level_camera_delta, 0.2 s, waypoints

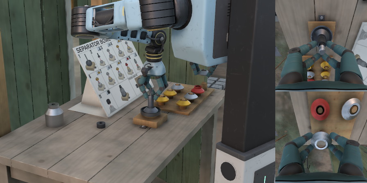R 296 552 1831, 0 100 0, -89 0 46, 41, tips 19 -28 131, 19 29 131, -19 29 131, -19 -29 131. L 60 546 1517, 0 100 0, -89 0 46, 21, tips 19 20 131, 19 -18 131, -19 -8 128, -19 9 128. Base. Camera 640, 0 33 94, 100 0 0

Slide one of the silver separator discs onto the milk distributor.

R442461422500499500485t500507499i500489498m500489498r500510498 L472431498500501500546t500523500i500476500m500468503r500532503
